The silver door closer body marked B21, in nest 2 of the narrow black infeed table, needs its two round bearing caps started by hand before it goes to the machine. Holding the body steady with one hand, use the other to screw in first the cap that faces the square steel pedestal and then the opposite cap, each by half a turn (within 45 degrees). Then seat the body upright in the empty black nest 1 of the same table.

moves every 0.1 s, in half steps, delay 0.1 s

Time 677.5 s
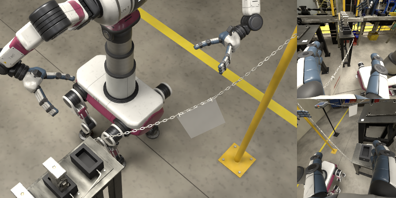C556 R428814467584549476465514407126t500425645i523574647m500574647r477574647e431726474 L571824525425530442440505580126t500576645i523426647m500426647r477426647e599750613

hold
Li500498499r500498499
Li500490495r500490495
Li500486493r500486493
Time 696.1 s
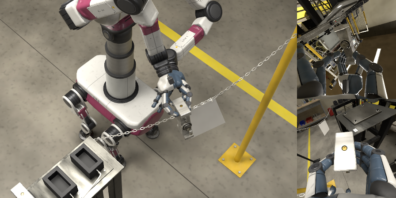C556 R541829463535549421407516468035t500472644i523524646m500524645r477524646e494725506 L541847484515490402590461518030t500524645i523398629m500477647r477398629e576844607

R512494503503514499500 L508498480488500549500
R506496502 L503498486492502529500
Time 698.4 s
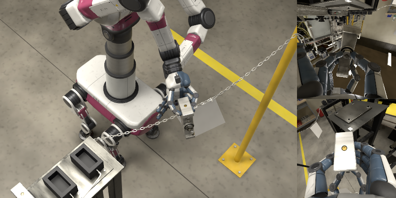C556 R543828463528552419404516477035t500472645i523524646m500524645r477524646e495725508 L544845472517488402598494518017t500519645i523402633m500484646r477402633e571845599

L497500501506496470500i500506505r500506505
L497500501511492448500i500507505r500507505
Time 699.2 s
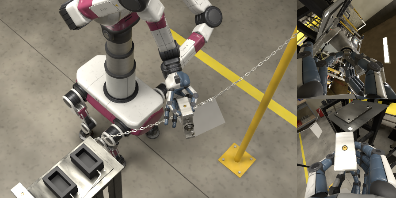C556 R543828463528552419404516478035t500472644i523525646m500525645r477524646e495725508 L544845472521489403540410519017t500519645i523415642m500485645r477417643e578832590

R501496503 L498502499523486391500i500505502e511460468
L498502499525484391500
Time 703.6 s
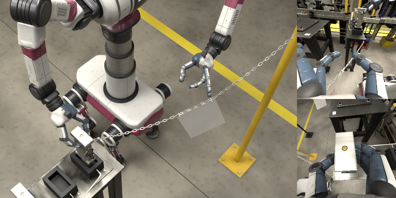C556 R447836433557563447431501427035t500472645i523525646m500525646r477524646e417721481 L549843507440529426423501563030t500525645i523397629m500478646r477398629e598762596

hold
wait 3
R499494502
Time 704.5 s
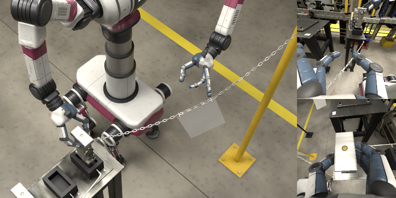C556 R447835433556563447431500427035t500472645i523525646m500525646r477524646e418720481 L549843507440529426423501563030t500525645i523397629m500478646r477398629e598762596

Re517504490
R503504499e520508489
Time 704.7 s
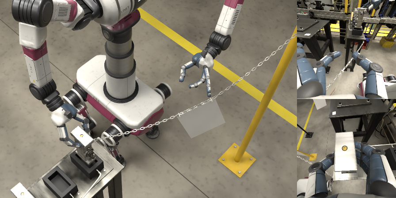C556 R448835433556563447431501427035t500472645i523525646m500525646r477524646e419721481 L549843507440529426423501563030t500525645i523397629m500478646r477398629e598762596

R500512500499500497500e522516479
R500520500e525524471
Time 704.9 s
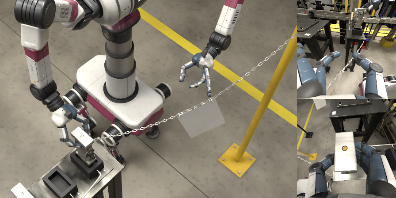C556 R448837433557563447431501427035t500472645i523525646m500525646r477524646e421722478 L549843507440529426423501563030t500525645i523397629m500478646r477398629e598762596

R500526500e526528469
R499530502e516530472
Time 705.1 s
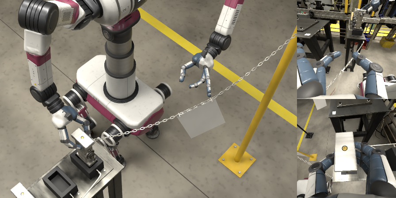C556 R448840433557562447431501427035t500472645i523525646m500525646r477524646e424725475 L549843507440529426423501563030t500525645i523397629m500478646r477398629e598762596

R499528502e501528477
R499526502e492526482
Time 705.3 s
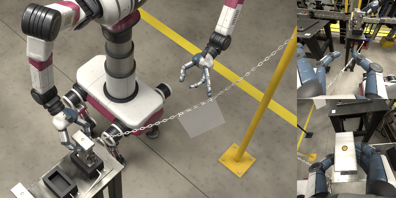C556 R448844433557563447431501427035t500472645i523525646m500525646r477524646e425729472 L550843507440529426423501563030t500525645i523397629m500478646r477398629e598762596

R499524502e491522485
R499516502e493516491
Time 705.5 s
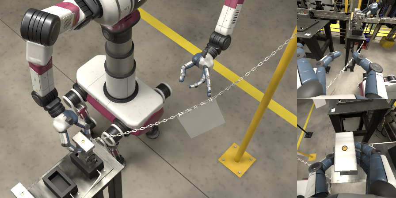C556 R448847433557562447431501427035t500472645i523525646m500525646r477524646e423731470 L549843507440529426423501563030t500525645i523397629m500478646r477398629e598762596

R499506502e497506497
Re498502499
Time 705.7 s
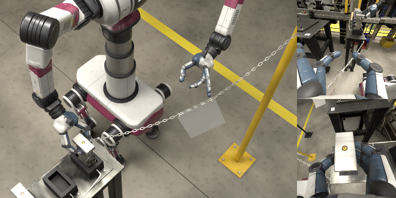C556 R448848433557562447431501427035t500472645i523525646m500524646r477524646e423732470 L550843507440529426423501563030t500525645i523397629m500478646r477398629e598762596

hold
hold
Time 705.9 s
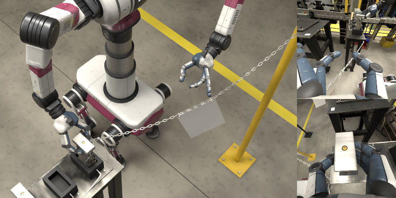C556 R448848433557562447431501427035t500472645i523525646m500524646r477524646e423732470 L549843507440529426423501563030t500525645i523397629m500478646r477398629e598762596

hold
R499500502t500516496i500490498m500492498r500489497
Rt500501500i500499500m500499500r500499500
Rt500499500i500501500m500502500r500501500
Rt500498500i500503500m500503500r500503500
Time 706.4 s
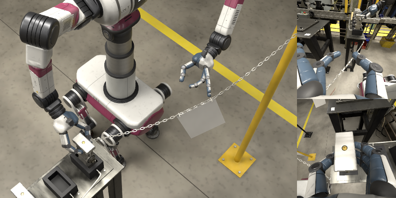C556 R448848433557562447431501427039t500470645i523526647m500526646r477526647e423732470 L549843507440529426423501563030t500525645i523397629m500478646r477398629e598762596

Rt500497500i500504500m500504500r500504500
Rt500492500i500509500m500508500r500509500
R500500500t500488500i500511500m500511501r500512500
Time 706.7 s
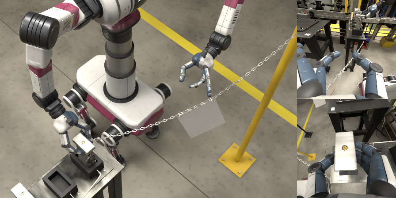C556 R448848433557562447431501427042t500469645i523529647m500528646r477528647e423732470 L550843507440529426423501563030t500525645i523397629m500478646r477398629e598762596

Rt500491500r500510500
Rr500506500
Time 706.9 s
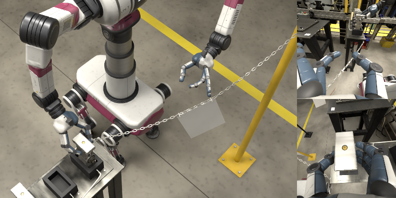C556 R448848433557562447431501427057t500461645i523537647m500536647r477537647e423732470 L549843507440529426423501563030t500525645i523397629m500478646r477398629e598762596

hold
hold
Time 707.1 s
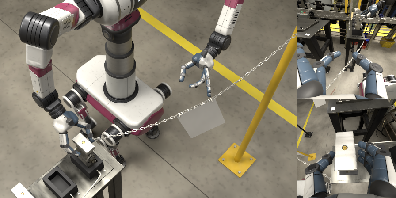C556 R448848433557562447431501427062t500459645i523539647m500539647r477539647e423732470 L549843507440529426423501563030t500525645i523397629m500478646r477398629e598762596

Rm500501500
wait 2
R499498502
R493492506
R482480517
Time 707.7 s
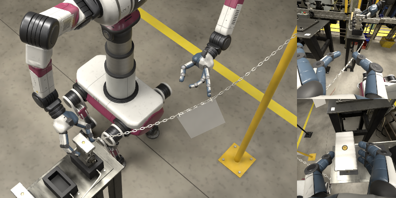C556 R447847433557562447431501427062t500459645i523539647m500539647r477539647e423732470 L549843507440529426423501563030t500525645i523397629m500478646r477398629e598762596

R468466530
R458454539e515462528
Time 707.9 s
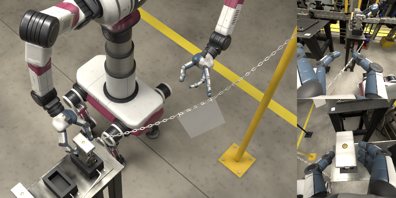C556 R444843437557563447431501427062t500459645i523539647m500539647r477539647e423728473 L549843507440529426423501563030t500525645i523397629m500478646r477398629e598762596

R455450542e534464523
R457450543e530468523
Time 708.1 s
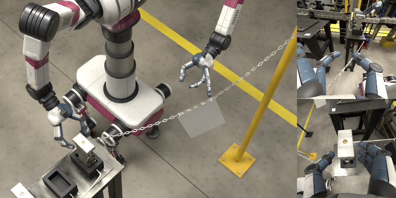C556 R440839440557562447431501427062t500459645i523539647m500539647r477539647e426725475 L549843507440529426423501563030t500525645i523397629m500478646r477398629e598762596

R457452541e532476517
R462460534500498500500e534488507
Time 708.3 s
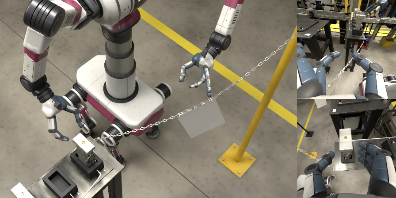C556 R435834445557563447431501428062t500459645i523539647m500539647r477539647e429722478 L550843507440529426423501563030t500525645i523397629m500478646r477398629e598762596

R476476521
R490490509
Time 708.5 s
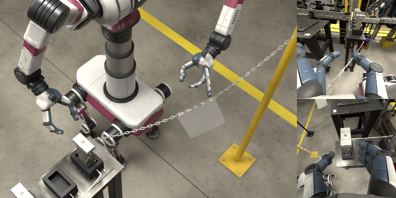C556 R431830448557563447432500427062t500459645i523539647m500539647r477539647e432721478 L549843507440529426423501563030t500525645i523397629m500478646r477398629e598762596

hold
hold
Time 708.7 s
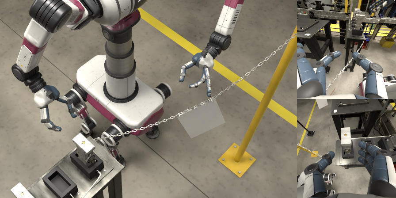C556 R431829449557563447432501427062t500459645i523539647m500539647r477539647e432721478 L550843507440529426423501563030t500525645i523397629m500478646r477398629e598762596

hold
R500500500
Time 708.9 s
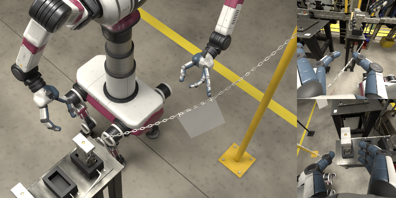C556 R431829449557563447432501427062t500459645i523539647m500539647r477539647e432721478 L549843507440529426423501563030t500525645i523397629m500478646r477398629e598762596

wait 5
R498502499
hold
